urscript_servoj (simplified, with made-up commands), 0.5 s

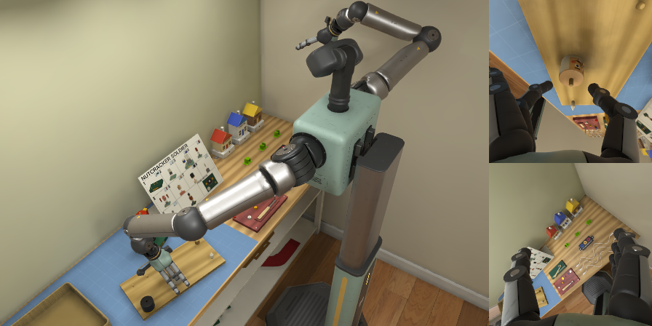R joints 48 124 -11 129 -72 20 -101, 401 -481 630, 63 -12 -77, -58 -73 -36, 126, tips 0 -75 145, 23 74 147, 0 74 147, -23 74 147. L joints 59 62 -87 60 -71 17 -116, 435 496 86, -14 -31 -94, 92 -39 -1, 57, tips 0 38 145, 23 -101 131, 0 -36 146, -23 -100 131. Torso joints 935. Base. Camera -367 1024 1366, 48 -60 -64, -80 -60 -4
right: servoj([0.8454, 2.1641, -0.1849, 2.2547, -1.2531, 0.3528, -1.7575])
right: rq_move(0)
right: set_thumb([0.000, -0.075, 0.145])
right: set_index([0.023, 0.074, 0.147])
right: set_middle([0.000, 0.074, 0.147])
right: set_ring([-0.023, 0.074, 0.147])
left: servoj([1.0318, 1.0869, -1.5155, 1.0533, -1.2416, 0.3031, -2.0327])
left: rq_move(141)
left: set_thumb([0.000, 0.038, 0.145])
left: set_index([0.023, -0.101, 0.131])
left: set_middle([0.000, -0.036, 0.146])
left: set_ring([-0.023, -0.100, 0.131])
set_torso([0.935])
set_base([0.000, 0.000, 0.0000])

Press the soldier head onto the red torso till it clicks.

right: servoj([0.8467, 2.1643, -0.1856, 2.2551, -1.2533, 0.3532, -1.7577])
left: servoj([0.9937, 1.0327, -1.5342, 0.9652, -1.1946, 0.3231, -2.0638])
left: rq_move(140)
left: set_index([0.023, -0.102, 0.129])
left: set_middle([0.000, -0.037, 0.147])
left: set_ring([-0.023, -0.103, 0.128])
